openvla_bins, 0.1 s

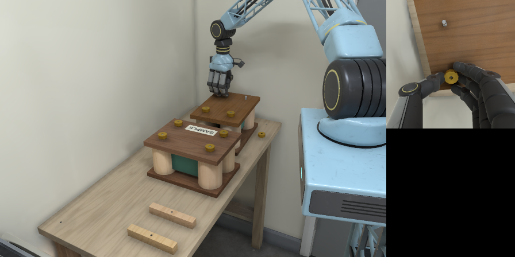R 133 -173 1567, 3 89 46, -59 39 -71, 24, tips 0 -24 175, 30 14 175, 0 24 178, -30 13 175. Base. Camera 754, -3 -88 -47

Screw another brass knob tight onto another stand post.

128 128 128 130 160 145 16 128 128 128 128 130 129 128 128 128 128 129 129 128 128 128
